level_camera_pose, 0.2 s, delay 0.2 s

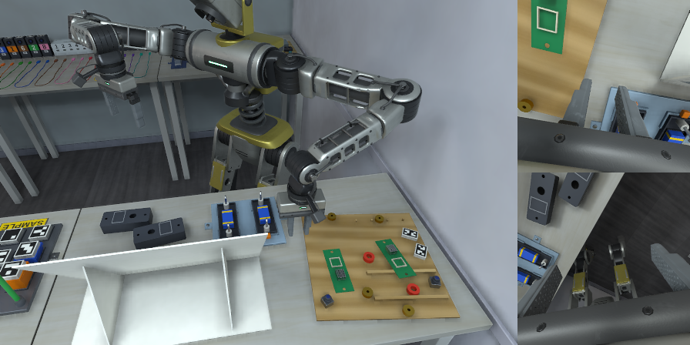R -378 463 823, 0 100 0, -80 0 60, 110. L 88 677 588, -1 100 0, -99 -1 -12, 30. Base. Camera 772, -2 63 77, 100 2 0
R406616456500600500420500560110 L522669397499600500401499488030 B500500500

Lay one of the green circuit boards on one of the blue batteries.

L543673380500600500401500490030
